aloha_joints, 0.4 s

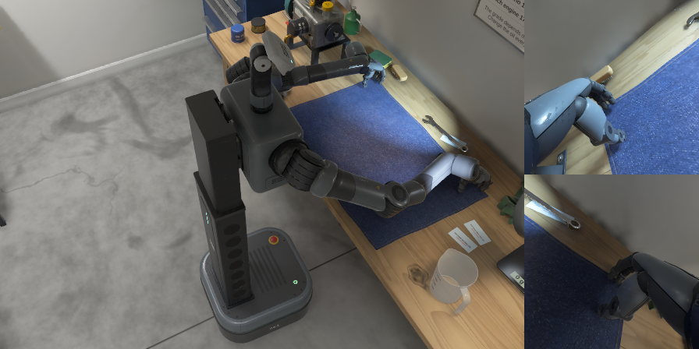R joints 53 37 -56 54 50 -42 29, 762 -271 27, -1 1 -100, 100 5 -1, 55, tips 17 11 124, 27 82 125, 6 82 125, -16 83 121. L joints 36 31 -18 59 29 -53 14, 728 361 26, 0 1 -100, -100 -5 0, 55, tips 17 -11 124, 27 -82 125, 6 -83 125, -16 -83 121. Torso joints 673. Base. Camera -366 -997 1577, 23 56 -80, 92 -40 -2
[0.636, 0.533, -0.307, 1.033, 0.513, -0.934, 0.241, 0.57, 0.017, -0.011, 0.124, 0.027, -0.082, 0.125, 0.006, -0.083, 0.125, -0.016, -0.083, 0.121, 0.917, 0.652, -0.973, 0.938, 0.880, -0.740, 0.499, 0.57, 0.017, 0.011, 0.124, 0.027, 0.082, 0.125, 0.006, 0.082, 0.125, -0.016, 0.083, 0.121, 0.673, 0.000, 0.000, 0.000]

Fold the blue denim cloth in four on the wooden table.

[0.637, 0.523, -0.313, 1.002, 0.510, -0.905, 0.236, 0.58, 0.017, -0.011, 0.124, 0.027, -0.083, 0.125, 0.006, -0.083, 0.125, -0.016, -0.083, 0.121, 0.918, 0.627, -0.978, 0.893, 0.885, -0.716, 0.484, 0.57, 0.017, 0.011, 0.124, 0.027, 0.082, 0.125, 0.006, 0.082, 0.125, -0.016, 0.083, 0.121, 0.673, 0.000, 0.000, 0.000]
